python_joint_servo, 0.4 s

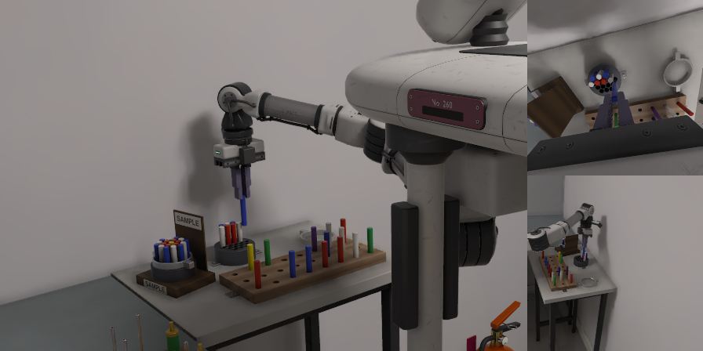R joints 21 104 -83 65 -80 103 -145, 845 138 154, 0 0 -100, 19 -98 0, 10. Torso joints 582. Camera -629 677 576, 90 -36 -24, -39 -92 -6
arm.servo_j([0.360, 1.815, -1.441, 1.133, -1.400, 1.791, -2.527])
arm.gripper.move(0.010)
torso.move(0.582)

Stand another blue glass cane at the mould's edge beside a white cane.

arm.servo_j([0.387, 1.745, -1.480, 1.202, -1.438, 1.720, -2.500])
arm.gripper.move(0.000)
